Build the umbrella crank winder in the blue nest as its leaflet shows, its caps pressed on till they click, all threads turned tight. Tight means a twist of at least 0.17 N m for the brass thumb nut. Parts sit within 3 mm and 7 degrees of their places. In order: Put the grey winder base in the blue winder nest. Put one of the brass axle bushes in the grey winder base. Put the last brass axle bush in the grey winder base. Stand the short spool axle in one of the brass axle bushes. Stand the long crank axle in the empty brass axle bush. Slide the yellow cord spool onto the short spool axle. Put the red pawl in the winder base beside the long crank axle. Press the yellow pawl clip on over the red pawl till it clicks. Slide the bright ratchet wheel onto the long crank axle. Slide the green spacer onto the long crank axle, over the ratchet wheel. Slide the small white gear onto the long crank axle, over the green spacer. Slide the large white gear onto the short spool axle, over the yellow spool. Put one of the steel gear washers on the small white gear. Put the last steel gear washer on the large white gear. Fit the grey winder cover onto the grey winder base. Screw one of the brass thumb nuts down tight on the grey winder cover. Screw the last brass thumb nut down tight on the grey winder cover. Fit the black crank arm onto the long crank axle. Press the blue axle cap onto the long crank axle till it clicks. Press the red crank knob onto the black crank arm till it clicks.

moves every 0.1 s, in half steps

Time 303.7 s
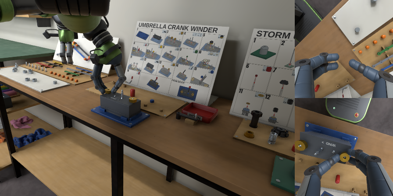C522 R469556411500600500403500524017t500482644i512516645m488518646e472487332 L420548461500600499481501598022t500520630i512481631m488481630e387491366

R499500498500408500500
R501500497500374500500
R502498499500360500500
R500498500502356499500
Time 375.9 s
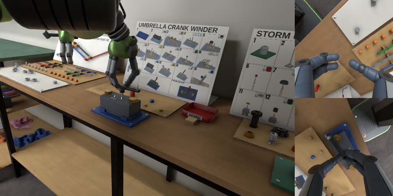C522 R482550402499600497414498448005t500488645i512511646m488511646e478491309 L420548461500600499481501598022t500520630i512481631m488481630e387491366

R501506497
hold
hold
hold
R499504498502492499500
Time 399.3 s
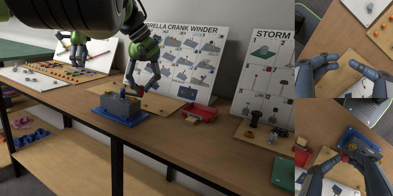C522 R497550399498600503400498495007t500487644i512511646m488512646e479491310 L436547449500600501502499600020t500519630i512482630m488482630e383491363

R497522499
R498522496m500485494
R498518496
R498512495
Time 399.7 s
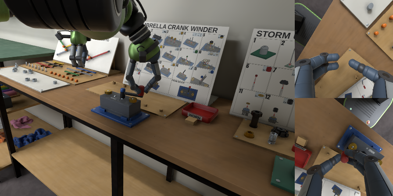C522 R497550399498600503400498495007t500486644i512510645m488511645e479491310 L436547449500600501502499600020t500519630i512482630m488482630e384491363

R497502497
R497490497
R497484497
R497482497
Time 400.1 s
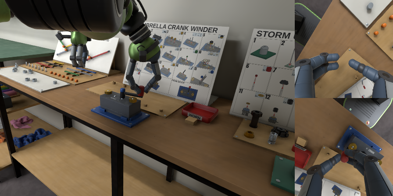C522 R497550399497600503400498495007t500487644i512510646m488512646e479491310 L436547450500600501502499600020t500519630i512482630m488482630e384491363

R499482498
R499486498
hold
hold
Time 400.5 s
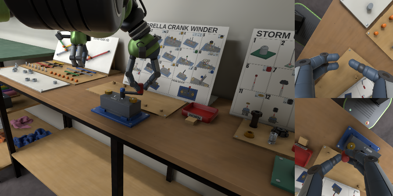C522 R497547399498600503400498495007t500488644i512511646m488513647e479491310 L436547449500600501502499600020t500519630i512482630m488482630e383491363

Ri500483492m500483492
hold
R501498497501500502500t500515493i500486494m500485493
R502504499502500504500t500511495i500489495m500488495
R503508501502500505500t500509497i500491496m500490496
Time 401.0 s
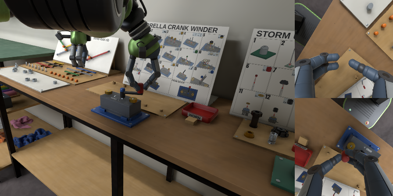C522 R497548399497600503400497495007t500488644i512511646m488513647e479491310 L436547449500600501502499600020t500519630i512482630m488482630e383491363

R502508510500500504500t500507498i500492497m500491497
R503504521497500503500t500506498i500493497m500492497
R500502530496500502500t500506498i500494498m500493497
R498500536496500500500t500505498m500493497
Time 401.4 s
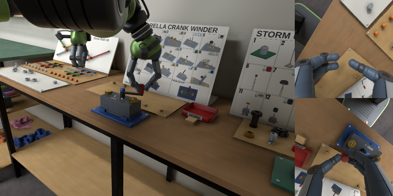C522 R497549402495600502400495495009t500486645i512511646m488513647e479491314 L436547449500600501502499600020t500519630i512482630m488482630e383491363

R495500537i500495498m500493497
R491500535497500499500t500504499i500497499m500493497
R488500532497500499500i500499500
R485498531497500497500m500492497
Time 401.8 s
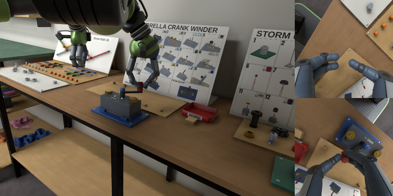C522 R496549408495600500400495495008t500486645i512508645m488515647e479490321 L436547449500600501502499600020t500519630i512482630m488482630e383491363

R480500529497502497500i500501501m500491497
R477498528497500497500i500502501
R481500521m500490496
R487498515499500498500
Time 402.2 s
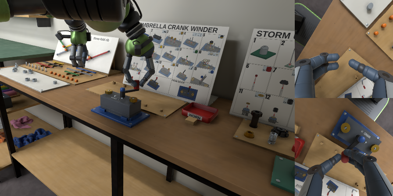C522 R493549413497600497400497495009t500486645i512508646m488515647e478488327 L436547449500600501502499600020t500519630i512482630m488482630e383491363

R492498508m500491496
Rm500492497
hold
hold
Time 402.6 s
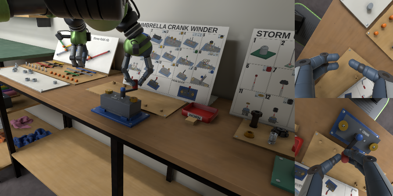C522 R492549414497600497400497495008t500486645i512508646m488515647e478488329 L436547449500600501502499600020t500519630i512482630m488482630e383491363

Rt500503499m500493498
Rt500501499i500501500m500498499
Rt500499500m500501500
Rt500498500i500502500m500502500
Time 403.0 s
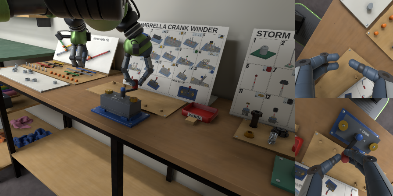C522 R492549414497600497400497495010t500485645i512508646m488516647e478488329 L436547449500600501502499600020t500519630i512482630m488482630e383491363

Rt500496500i500504500m500503500
Rt500495500i500505500m500504499
Rt500488500i500518500m500511499
Rt500481500i500526500m500520498
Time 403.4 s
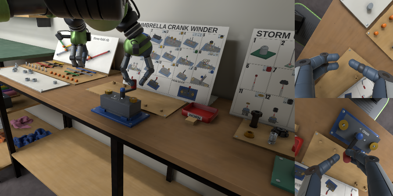C522 R492549414497600497400497495022t500479645i512514646m488523647e478488329 L436547449500600501502499600020t500519630i512482630m488482630e383491363

Ri500531499m500521498
Rt500490500i500516500m500511499
Ri500504500m500501500
Ri500496501m500496501
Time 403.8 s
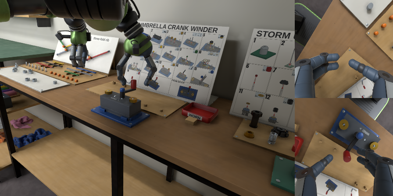C522 R492549414497600497400497496058t500464645i512539646m488539646e478488329 L436547450500600501502499600020t500519630i512482630m488482630e383491363

hold
hold
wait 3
R498498496
R498496496
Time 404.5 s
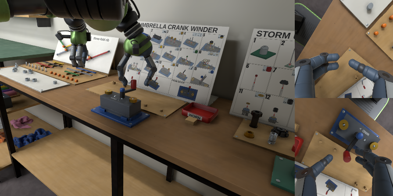C522 R492549414497600497400497496055t500464645i512535646m488536647e478488329 L436547449500600501502499600020t500519630i512482630m488482630e383491363

R499482498
R499466498
R505454491500492500500
R513450479500482500500
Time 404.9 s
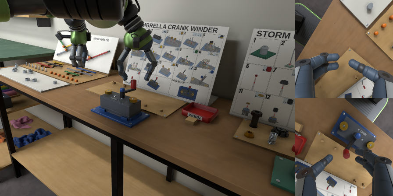C522 R492543414497600497400497493055t500464645i512535646m488536647e478488328 L436547450500600501502499600020t500519630i512482630m488482630e383491363

R525458458502470499500
R539466439502460499500
R546474425504456498500
R550476421504454498500
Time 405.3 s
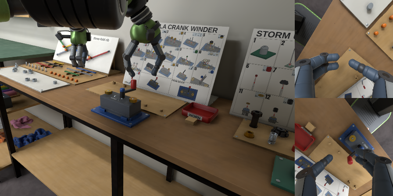C522 R498538404498600498405498470055t500464645i512535646m488536647e479491316 L436547449500600501502499600020t500519630i512482630m488482630e383491363

R550478421503454497500
R548478426503456497500
R540482437503462497500
R531484451502470499500
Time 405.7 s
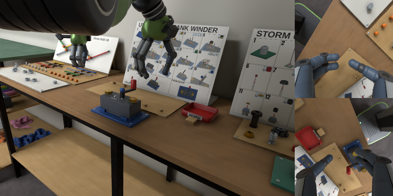C522 R507534392500600500415500447055t500464645i512535646m488536647e478491300 L436547449500600501502499600020t500519630i512482630m488482630e383491363

R519490470502482499500
hold
hold
hold
hold
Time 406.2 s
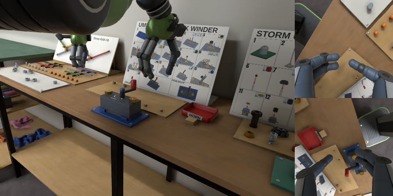C522 R508533389500600500418500442055t500464645i512535646m488536647e476491295 L436547450500600501502499600020t500519630i512482630m488482630e384491363

hold
R497500497
hold
hold
hold
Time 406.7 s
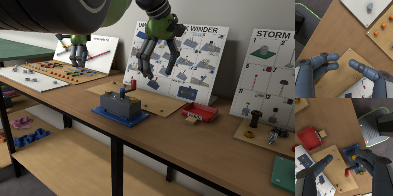C522 R508533389500600500418500442055t500464645i512535646m488536647e476490295 L436547449500600501502499600020t500519630i512482630m488482630e383491363

hold
hold
hold
hold
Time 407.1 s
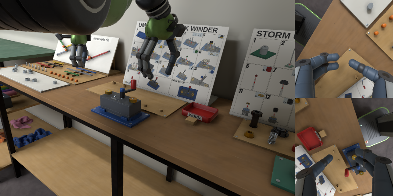C522 R508533389500600500418500442055t500464645i512535646m488536647e476490295 L436547449500600501502499600020t500519630i512482630m488482630e383491363

hold
hold
hold
hold
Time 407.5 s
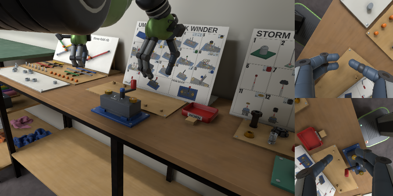C522 R508533389500600500418500442055t500464645i512535646m488536647e476490295 L436547449500600501502499600020t500519630i512482630m488482630e383491363

done
